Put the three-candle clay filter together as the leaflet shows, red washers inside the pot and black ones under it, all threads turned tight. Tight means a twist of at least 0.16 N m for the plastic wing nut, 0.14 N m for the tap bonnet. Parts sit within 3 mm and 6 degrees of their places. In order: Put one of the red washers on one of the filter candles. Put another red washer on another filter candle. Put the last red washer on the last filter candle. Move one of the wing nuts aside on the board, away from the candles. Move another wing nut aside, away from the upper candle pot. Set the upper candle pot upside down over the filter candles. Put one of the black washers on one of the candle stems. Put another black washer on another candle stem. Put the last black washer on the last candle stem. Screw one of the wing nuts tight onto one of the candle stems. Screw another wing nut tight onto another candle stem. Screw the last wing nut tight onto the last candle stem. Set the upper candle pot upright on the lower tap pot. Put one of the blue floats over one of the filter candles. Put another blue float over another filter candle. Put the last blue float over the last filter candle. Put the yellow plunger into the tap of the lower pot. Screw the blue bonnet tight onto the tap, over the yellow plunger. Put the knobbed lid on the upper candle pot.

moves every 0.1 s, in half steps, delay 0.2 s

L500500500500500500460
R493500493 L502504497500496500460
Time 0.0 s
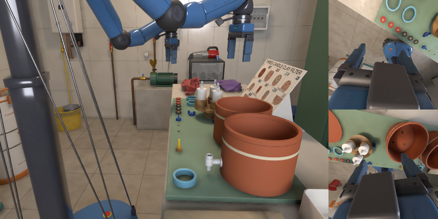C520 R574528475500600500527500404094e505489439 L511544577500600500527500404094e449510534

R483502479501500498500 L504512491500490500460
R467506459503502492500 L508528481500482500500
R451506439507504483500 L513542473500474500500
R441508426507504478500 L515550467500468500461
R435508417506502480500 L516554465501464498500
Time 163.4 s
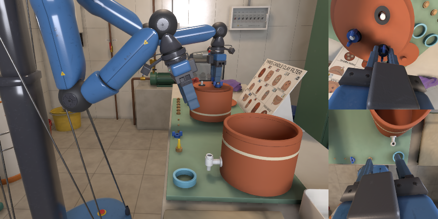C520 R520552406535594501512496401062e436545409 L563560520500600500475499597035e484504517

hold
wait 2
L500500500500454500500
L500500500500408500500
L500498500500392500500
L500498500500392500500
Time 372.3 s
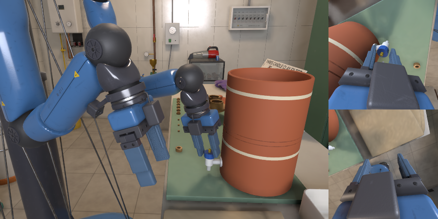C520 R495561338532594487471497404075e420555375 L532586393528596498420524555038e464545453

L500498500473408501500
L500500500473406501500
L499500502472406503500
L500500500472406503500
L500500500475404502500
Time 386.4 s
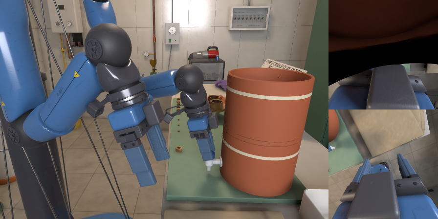C520 R495561338532594487471497404075e420555375 L532586393528596498477505403038e464545453

L500500500469396504500
L500498500472402503500
L500498500483440501500
L500500500494480501500
hold
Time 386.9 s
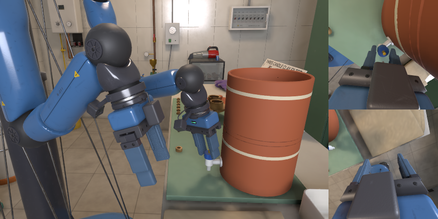C520 R496561338532594487471497404075e420555375 L532586393527596498565480426038e464545453

L500500500500500500487
hold
hold
hold
hold
hold
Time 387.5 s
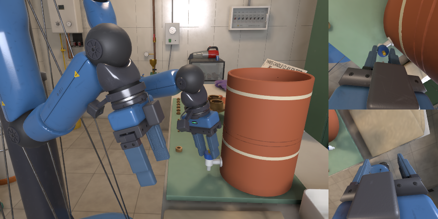C520 R496561338532594487471497404075e420555375 L532587393527596498567480429031e464545453

L500498500503508499500
L500498500513546499490
L500498500523586498500
L500500500528602497500
L500500500529606495500
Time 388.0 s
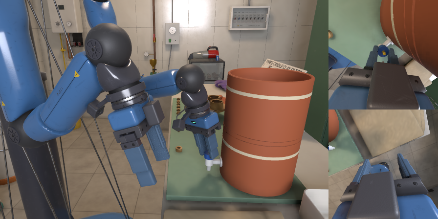C520 R496561338532594487471497404075e420555375 L532586393527596499548485414030e464545452

L500500500528606497500
L501500498528606497493
L501500498530606498500
L501500498532606499500
L498502499533606498500
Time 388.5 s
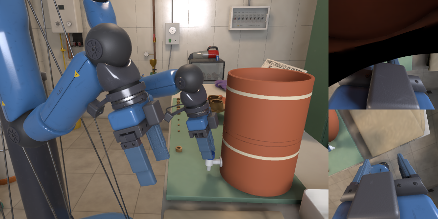C520 R496561339532594487471497404075e420555375 L532586394528596498453512412030e464545453

L498502499531608496500
L498502499530606498500
L498504499530608498490
L498504499531608496490
L499504504531598496511
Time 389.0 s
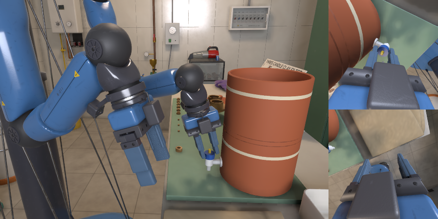C520 R495561339532594487471497404075e420555375 L532586393528596498404528498030e464545453

L501504506520560499500
L503504507507522500500
hold
hold
hold
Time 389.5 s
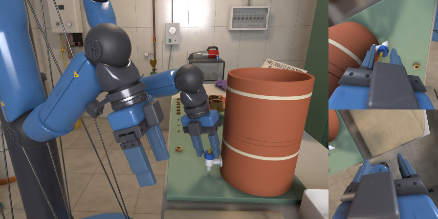C520 R496561339532594487471497404075e420555375 L532587393527596498420524555042e464545453

hold
hold
L497488501
L491476503500498500514
L484462513498496499500
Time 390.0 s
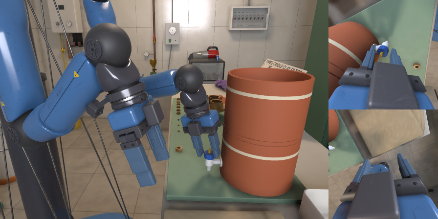C520 R495561338532594487471497404075e420555375 L532586393528596498420524555042e464545453

L478452526498492499500
L476452551496484499500
L478454574492476497500
L480458589491470496500
L482460596491468496500
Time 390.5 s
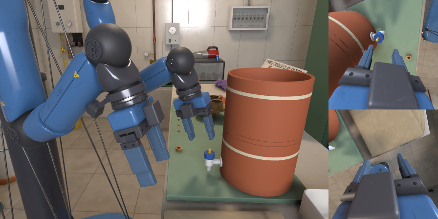C520 R495561338532594488471497404075e420555375 L527575402529596498416527546056e460547456

L492468600491468496500
L501476601491468496500
L514486603489468495500
L525494605489466495500
L529498605489468495500
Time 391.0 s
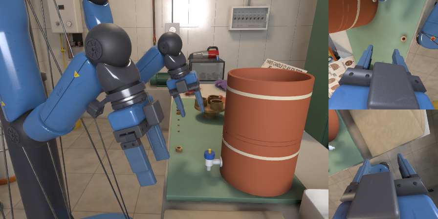C520 R495561338532594488471497404075e420555375 L525565429534594497407534517056e452553470

L532498605489468495500
L535500604489468495500
L533500603488468497500
L533498603488468497500
L533500603489468495500
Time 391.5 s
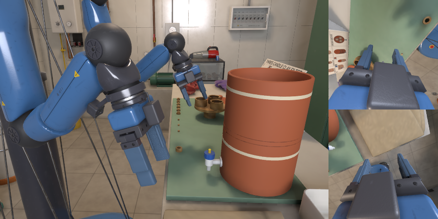C520 R495561338532594488471497404075e420555375 L533565458539592497409538484056e447554479

L535500604487470494500
L535500604486470496500
L535498604486468496500
L533500603486468496500
L533500603486470496500
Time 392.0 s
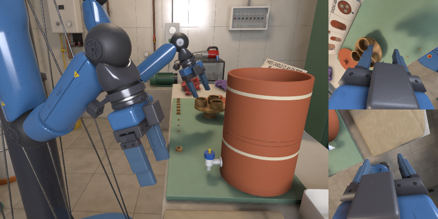C520 R495561338532594488471497404075e420555375 L542565486543590497420537453056e449554483

L533498603486470496500
L533498603484470495500
L533498603484470495500
L533498603484470495500
L533500603484470495500
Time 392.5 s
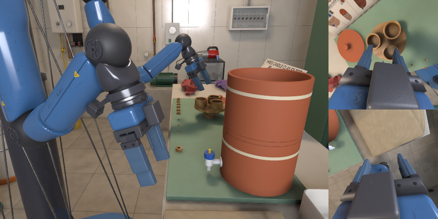C520 R495561338532594488471497404075e420555375 L551565515548588496439530427056e457552491

L535504600483470496500
L541510594483470496500
L549522585483472496500
L558536576483472496500
L565546569483470496500
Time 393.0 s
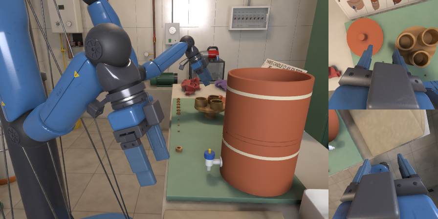C520 R495561338532594488471497404075e420555375 L562566543552585496464518409056e468547503

L567550563484472495500
L562552555484474495500
L551550546486478496500
L534538532492486497500
L518526516496492499500
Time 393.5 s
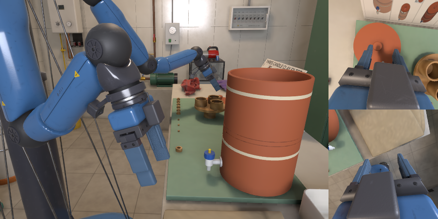C520 R496561338532594487471497404075e420555375 L579580561556583496489503401056e480537515

L507514504
hold
hold
L501500498
hold
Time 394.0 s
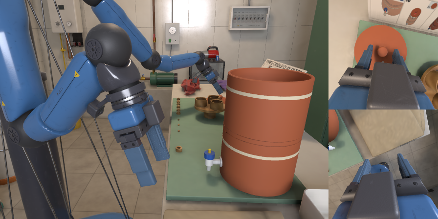C520 R495561338532594487471497404075e420555375 L582585565557582496494500400056e485532519

L503506499
L506520499501500498500
L506532499
L504540498
L501536498
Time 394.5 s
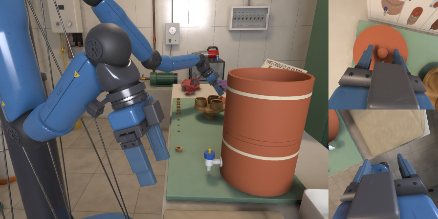C520 R495561338532594487471497404075e420555375 L583588564558582497494500400056e485532519

L500524500
L500510500
L500504500
hold
hold
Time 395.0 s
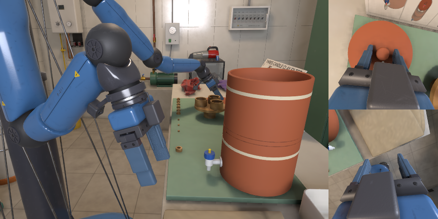C520 R496561339532594487471497404075e420555375 L584595564558582497494500400056e487530520

L500498500500500500460
L500498500500500500460
L498500499500500500460
hold
L500500500500500500460
hold
L499494497
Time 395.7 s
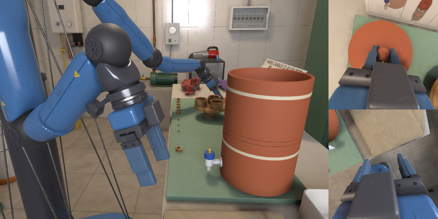C520 R496561339532594487471497404075e420555375 L584595564558582497494500400034e487530520

L499482497
L503460488
L506432476
L505412460
L506404447
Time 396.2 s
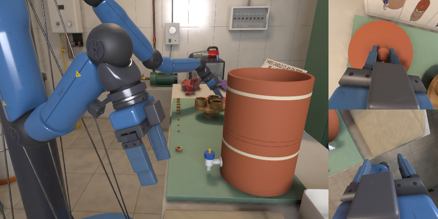C520 R496561339532594487471497404075e420555375 L584592563557582496494500400033e486532519

L508404441
L510406437
L510406437
L510406437
L510404437
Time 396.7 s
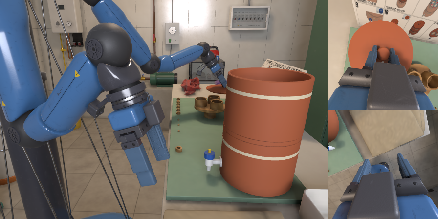C520 R496561339532594487471497404075e420555375 L586570549557582497494500400033e484536511

L510402437
L509402434
L509404434
L510404437
L510404437
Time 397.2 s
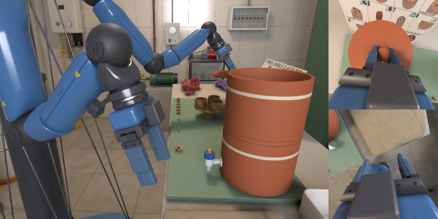C520 R496561339532594487471497404075e420555375 L588546531557582497494500400033e489534506

L508404436
L508404436
L507406435
L506410432
L503424426
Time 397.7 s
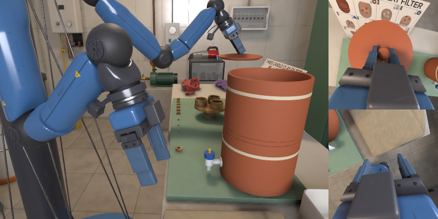C520 R496561339532594487471497404075e420555375 L591522514557582497494500400033e500527500

L497444417
L489466407
L482484400501502496500
L475494395499502494500
L473498396499500494500
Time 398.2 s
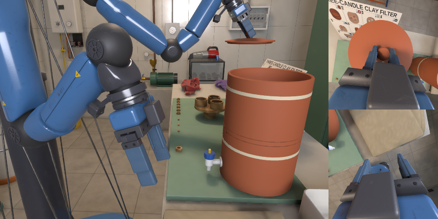C520 R496561339532594487471497404075e420555375 L592506492557582497494500400033e508520490

L471500398
L471500398499502497500
L473500396499502497500
L474500397
L471500398
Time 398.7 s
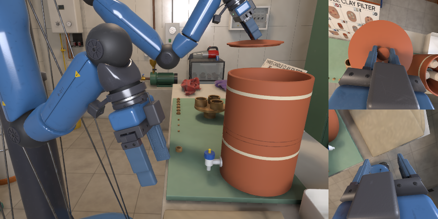C520 R496561338532594487471497404075e420555375 L585507464560580497494500400033e503525473

L470500397497502501500
L470500397499502502500
L470500399501500503500
L470500399501500503500
L471500398501500503500
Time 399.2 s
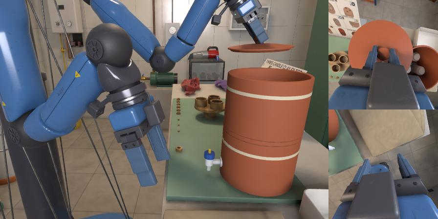C520 R496561338532594487471497404075e420555375 L578509435559580496493500400033e498525456

L471500398
L471500398
L472500405
L475506417
L481508437
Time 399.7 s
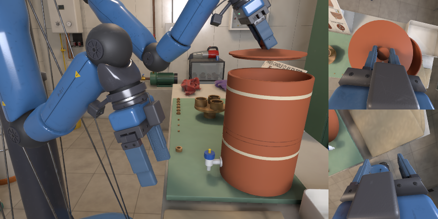C520 R496562338532594487471497404075e420555375 L572511406558582497494501400033e493521440

L488510463
L493506486
hold
L496494502
hold
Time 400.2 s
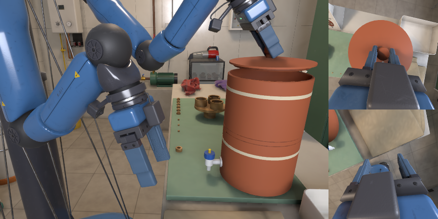C520 R496562338532594488471497404075e420555375 L568515391558582497494501400033e489519434

hold
hold
hold
L496492502
hold
hold
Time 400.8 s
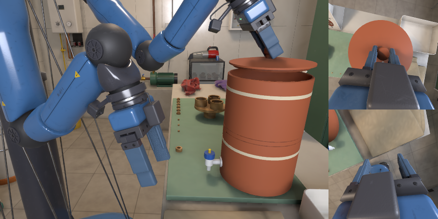C520 R496562338532594488471497404075e420555375 L568515391558582497494501400033e489519434

hold
L497500501
L497506501
L497512501
L497514501497500501500
L494514501
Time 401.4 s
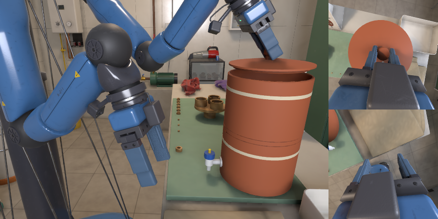C520 R496562338532594488471497404075e420555375 L568516391558582497494501400033e489520434

L496510502
L497506501
L497502501
L496498499
L496498499
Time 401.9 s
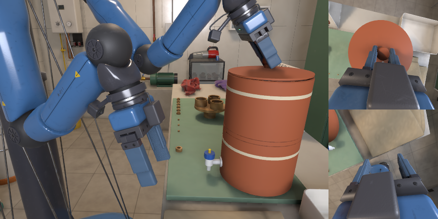C520 R496562338532594487471497404075e420555375 L568521391557582496494499400033e488522436

hold
hold
L499502502500500500523
hold
hold
hold
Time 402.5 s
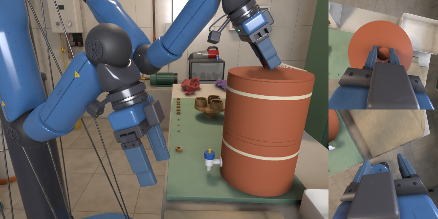C520 R496561338532594487471497404075e420555375 L568521391557582496494500400033e487522436

hold
hold
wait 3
R503486499498500496500 L498490499
R504470501495500490500 L494478501
R504460501494500487500 L483470508
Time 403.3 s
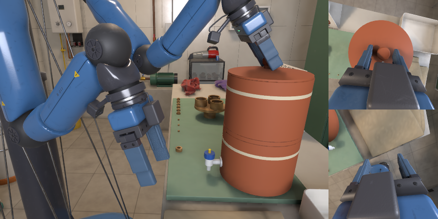C520 R495561338532594487471497404075e420555375 L567521391557582496494500400056e487523436

R504456501494502487500 L469468515
R503466499495502490500 L446474524498502496500
R503482499496500495500 L429484535496504492500
L426494547494504487500
L432496560495504482500
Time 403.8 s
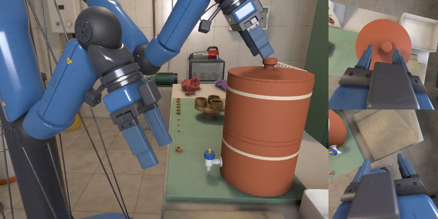C520 R497552338542589483470496405075e420555375 L560514394558581495493499400056e486524436

L445498576495504482500
L457500587497504483500
L466506592500502488500
L469514595503500492500
R500498500 L475528593504498498500
